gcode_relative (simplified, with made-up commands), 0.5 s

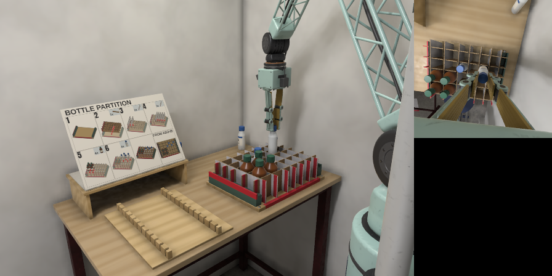R 686 -290 229, 0 0 -100, 0 -100 0, 28. Camera -198 757 620, 75 -58 -31, -62 -78 -4

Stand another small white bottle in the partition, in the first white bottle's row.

G91 G1 X0.3 Y-0.1 Z-53.5 A0.0 B0.0 C0.0 S20.5
